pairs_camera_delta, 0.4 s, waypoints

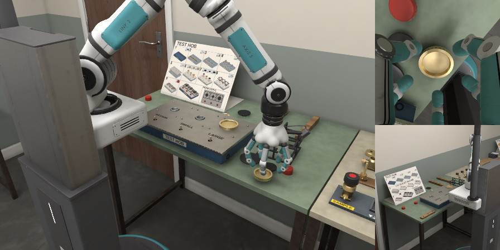R 255 122 966, 3 88 47, -89 23 -39, 73, tips 0 -45 147, 42 -13 146, 26 36 147, -26 36 147, -43 -14 147. Base. Camera 632, -3 -88 -47

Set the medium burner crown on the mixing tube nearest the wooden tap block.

position x=-5 y=+36 z=+21 grip=-1 thumb thumb_x=+0 thumb_y=+0 thumb_z=+0 index index_x=+0 index_y=+0 index_z=+0 middle middle_x=+0 middle_y=-1 middle_z=-1 ring ring_x=+0 ring_y=+0 ring_z=+0 little little_x=+0 little_y=+0 little_z=-1 | base forward=+0 left=+0 turn_left=+0.0
